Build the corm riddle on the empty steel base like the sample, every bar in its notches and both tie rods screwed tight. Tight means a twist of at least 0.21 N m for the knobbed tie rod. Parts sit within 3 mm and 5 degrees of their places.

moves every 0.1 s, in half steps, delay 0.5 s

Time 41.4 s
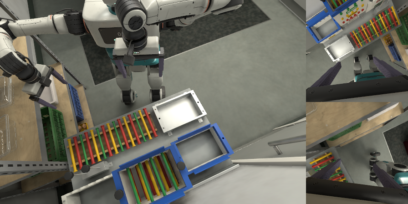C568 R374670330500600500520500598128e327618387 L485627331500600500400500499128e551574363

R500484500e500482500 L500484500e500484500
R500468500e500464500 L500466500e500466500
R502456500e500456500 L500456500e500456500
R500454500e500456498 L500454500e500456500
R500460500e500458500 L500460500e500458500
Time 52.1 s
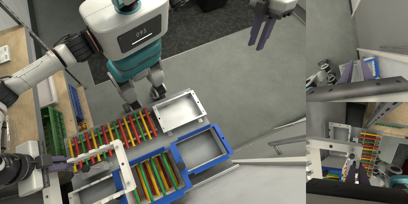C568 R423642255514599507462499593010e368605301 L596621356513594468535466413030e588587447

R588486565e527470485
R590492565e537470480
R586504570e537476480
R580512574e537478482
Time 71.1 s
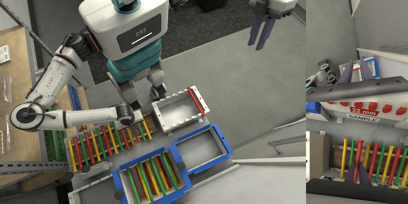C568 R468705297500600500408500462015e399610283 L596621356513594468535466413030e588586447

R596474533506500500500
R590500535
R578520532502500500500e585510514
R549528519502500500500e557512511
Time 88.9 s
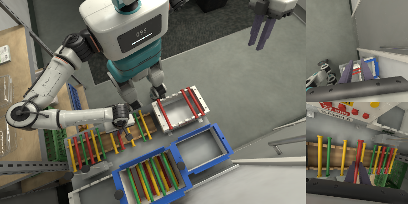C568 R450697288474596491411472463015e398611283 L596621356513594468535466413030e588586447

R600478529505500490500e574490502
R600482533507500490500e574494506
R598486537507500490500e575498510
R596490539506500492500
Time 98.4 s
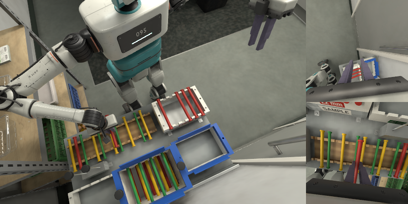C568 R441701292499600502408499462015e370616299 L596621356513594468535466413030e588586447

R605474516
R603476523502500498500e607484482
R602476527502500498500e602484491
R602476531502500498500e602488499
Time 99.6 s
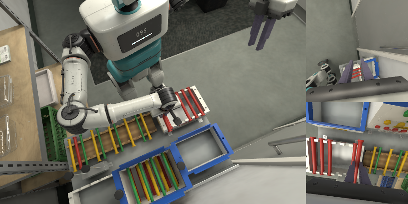C568 R510686309496600507407499462015e441608284 L596621356513594468535466413030e588586447

R506518506
R500510502
R500504500
hold
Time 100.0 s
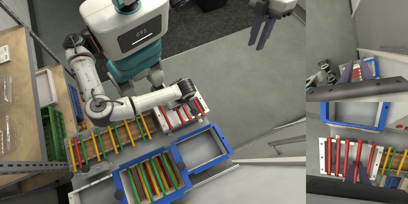C568 R524691318497600508407500462015e456612289 L596621356513594468535466413030e588586447

hold
hold
R500510498
R500522498502498502500
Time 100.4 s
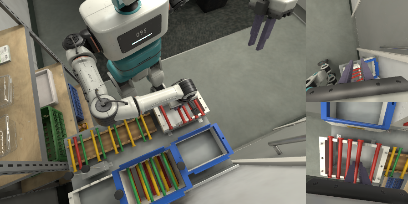C568 R525694319497600508407501462015e457614289 L596621356513594468535466413030e588586447

R498520502
R496514506498500498500
R498514504494500496500
R500516502492500496500
R500514500490500497500
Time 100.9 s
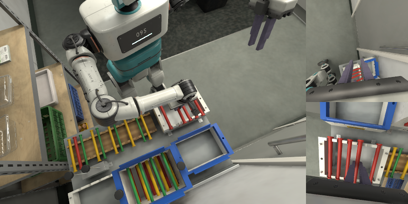C568 R525696319497600508408500462015e457615290 L596621356513594468535466413030e588586447

R500510498492500496510
R500506498496500498508
R500502498498500500500
hold
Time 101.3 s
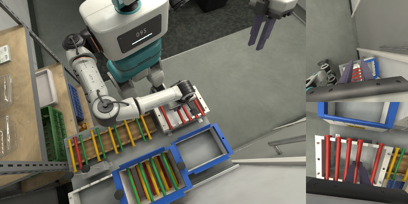C568 R525700320499600505408501462015e457616290 L596621356513594468535466413030e588586447

hold
hold
hold
hold
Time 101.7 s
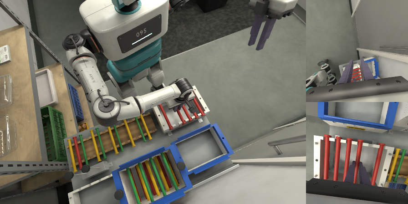C568 R525701319500600501408500462024e457616290 L596621356513594468535466413030e588586447

R500468500
R496442498
R483448489
R467466478
R438476465500500502500e439474475
R414480459498500504500
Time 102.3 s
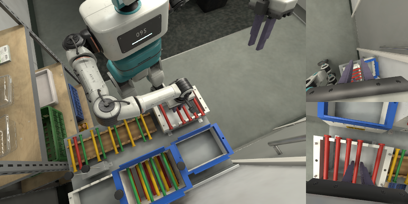C568 R524700319500600501408500462023e457614290 L596621356513594468535466413030e588586447

R404482457
R402486457500500504500
R399492455500500504500
R399496455498500506500
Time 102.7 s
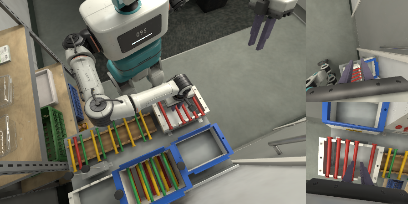C568 R519690316500600500408500462023e448608286 L596621356513594468535466413030e588586447

R401502455
R403510455498500506500e400502505
R401518453498500506500e405508513
R403522455498500506500e409512519
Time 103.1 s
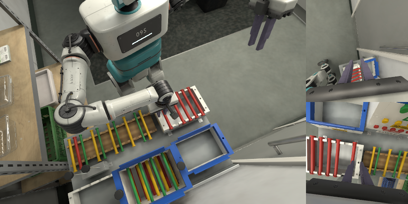C568 R498686306498600500408498462023e426606281 L596621356513594468535466413030e588586447

R403526455498500506500e411516525
R405528455496500506500e413516531
R404528459e420518536
R404526459498500506500
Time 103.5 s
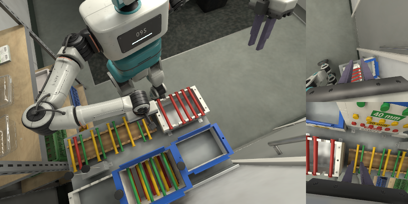C568 R476687296496600498408495462023e403607283 L596621356513594468535466413030e588586447

R402526461498500506500
R402526463498500506500
R402522463496500504500
R400522465496500504500
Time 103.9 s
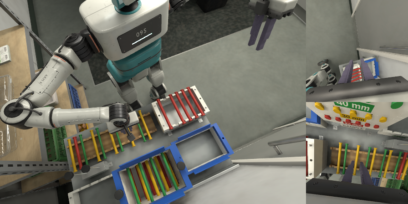C568 R457693287493600497408492462023e388610287 L596621356513594468535466413030e588587447

R398520467498500504500
R398518467498500504500
R398518467498500504500
R400518469498500504500e467516554
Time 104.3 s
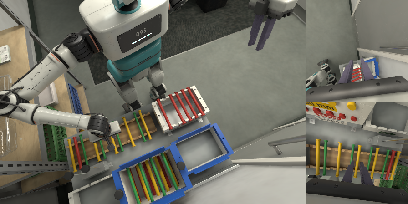C568 R432699278489599496408488462023e367615301 L596621356513594468535466413030e588586447

R406518471498500504500
R417520474
R441520483498500502500
R468518492
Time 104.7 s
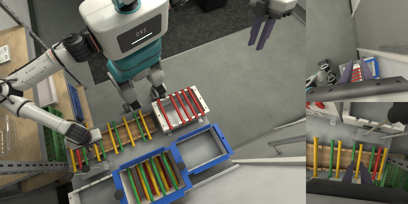C568 R409704270487599495409486462023e356618314 L596621356513594468535466413030e588586447

R486512497
R496508498
hold
hold
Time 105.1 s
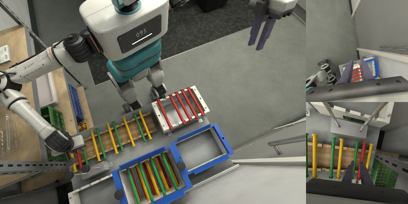C568 R389708264485599494409484462023e351620322 L596621356513594468535466413030e588586447

hold
R496526498
R492548496500502502500
R492542496
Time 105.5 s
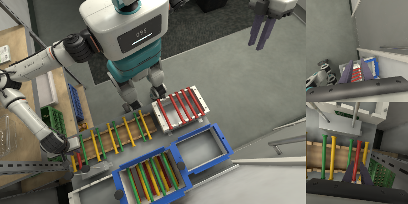C568 R386710264484599494409483462023e351620323 L596621356513594468535466413030e588586447

R496526498
R500512500
hold
hold
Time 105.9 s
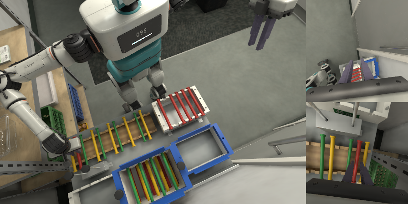C568 R385716263484598494409482462023e352620320 L596621356513594468535466413030e588586447

R500500500500500500477
hold
hold
hold
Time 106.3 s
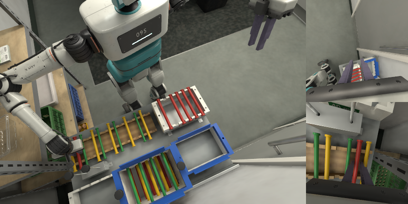C568 R385719263483598494409482463023e353620319 L596621356513594468535466413030e588586447

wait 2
R500472500
R500448502
R511452511
R525466523e495508514
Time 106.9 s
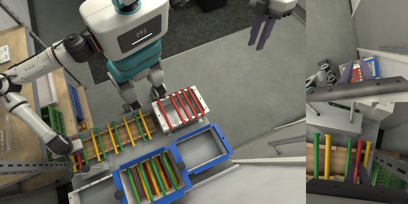C568 R385719263483598494409482463015e353620319 L596621356513594468535466413030e588586447

R548468536502500498500
R571464546
R581462554504500498500
R587462551
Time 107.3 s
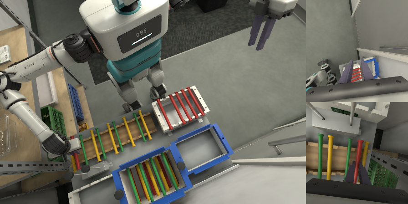C568 R386711264484598494409482463015e351620322 L596621356513594468535466413030e588586447

R589466545504500498500
R592472543504500498500
R598478537506500496500
R602484531
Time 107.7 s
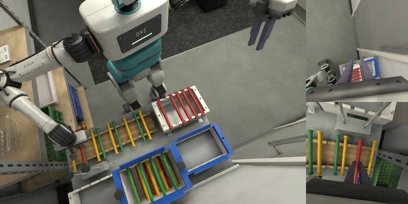C568 R400704274485599494409484463015e351620321 L596621356513594468535466413030e588586447

R601490525504500496500e572476426 Le500500500
R603492523504500496500
R603488523504500496500
R603488525506500496500
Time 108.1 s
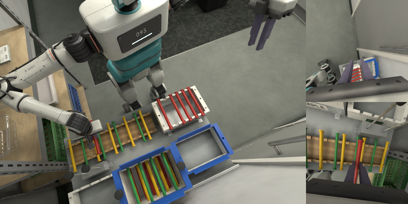C568 R421697283486599497408486462015e360617309 L596621356513594468535466413030e588586447

R603486525506500494500
R602484527504500494500e592480463
R600482529504502496500
R602482529504502496500
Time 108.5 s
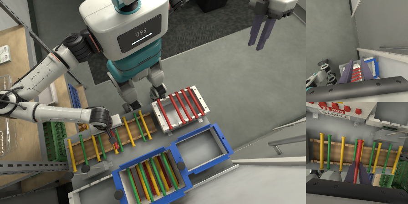C568 R444695289488599500408489462015e378612292 L596621356513594468535466413030e588586447

R602482531504500496500
R600482531504500496500
R600484531502500496500
R600488533502500496500
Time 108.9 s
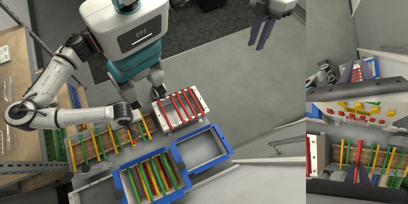C568 R467691295491600503408493462015e400609283 L596621356513594468535466413030e588586447

R598494537504500496500e591496509
R592504541
R580518544502500496500
R566528545
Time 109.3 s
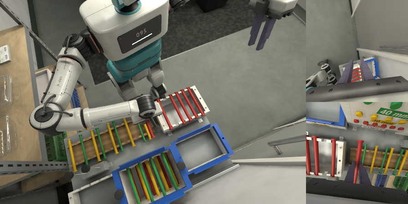C568 R489687302493600506407495462015e422607281 L596621356513594468535466413030e588586447

R544528532
R521522517
R506514506502500498500
R502508502
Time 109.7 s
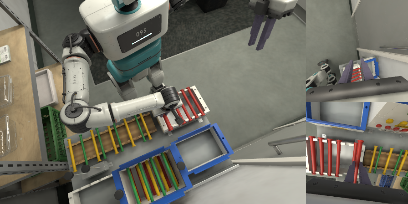C568 R510688311494600508407498462015e442608284 L596621356513594468535466413030e588586447

R500504500
hold
hold
hold
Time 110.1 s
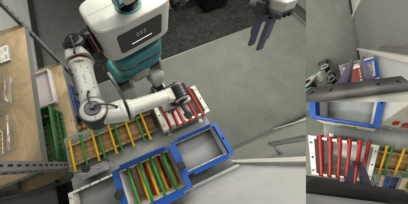C568 R516693316496600508407499462015e449612286 L596621356513594468535466413030e588586447

R500510498
R498520498
R498520500
R498514504498500498500
R498514504494500496500
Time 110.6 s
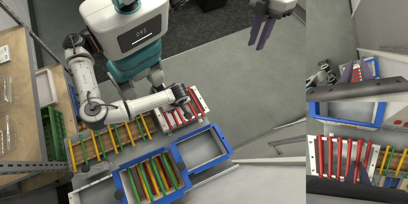C568 R516694316496600509407499462015e449612286 L596621356513594468535466413030e588586447

R498514500490500497500
R500512498490500497500
R500510498492500498510
R500506498496500498509
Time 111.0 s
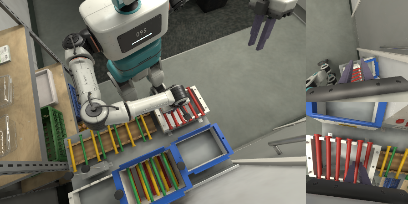C568 R516697316496600508407500462015e449614286 L596621356513594468535466413030e588586447

hold
hold
R500500500
hold
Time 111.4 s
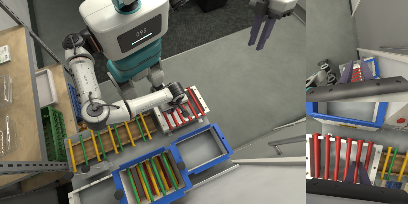C568 R516700316499600502408500462015e450614286 L596621356513594468535466413030e588586447

hold
hold
hold
R500466500
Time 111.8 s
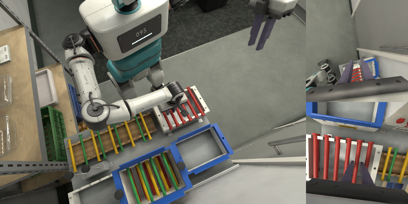C568 R516701316499600501408500462024e450614286 L596621356513594468535466413030e588586447

R500430498500504500500
R492414494500516500500e482444499
R483412489500530502500e476442499 L498502498
R479414485500536502500e470454498 L487516485
R477422483500536500500 L474534469
R475436473500536500500 L463550452
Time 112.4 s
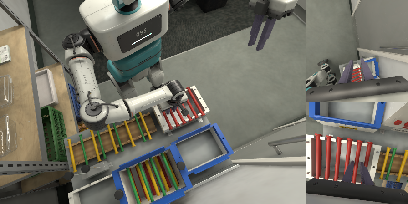C568 R516693315500600500407500463024e448610286 L596621356513594468535466413030e588586447

R470452466500536500500 L457558440
R468472456500536502500 L453562436
R469488452500536502500 L451564437
R471496449500536500500 L451562437
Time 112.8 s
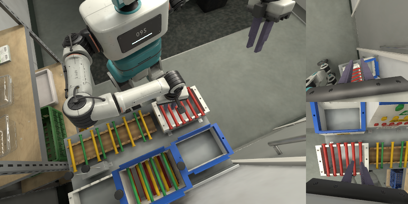C568 R511674312500600500401500487024e442599285 L593625353513594468535466413030e588585445

R471504451500536500500 L451562437e494484430
R470516462500534500500 L450560435e492486424
R469526478498534500500 L449560437e490492420
R468534502498536500500 L449560437e488496419
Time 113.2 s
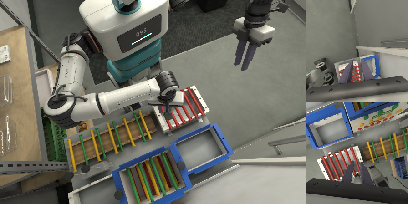C568 R505667303500600501401499516024e432596284 L583639339513594469535466413030e589582433

R469538520500536500500 L451560437e484502417
R472538532500536500500 L451562437e479508415
R472538538500536500500 L451562437
R472538542500536500500 L451562439
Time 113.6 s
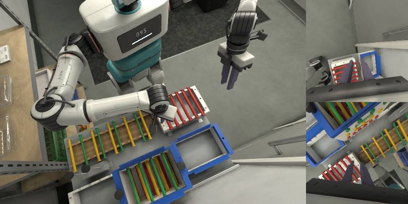C568 R498670295500600500409500542024e424597283 L572653325513594469535466413030e587579416

R468542542500536502500e492506498 L453562438
R462546540500536500500e486510499 L455562436
R456550536500536500500e478516497 L455564438
R449552529502534500500 L457560444
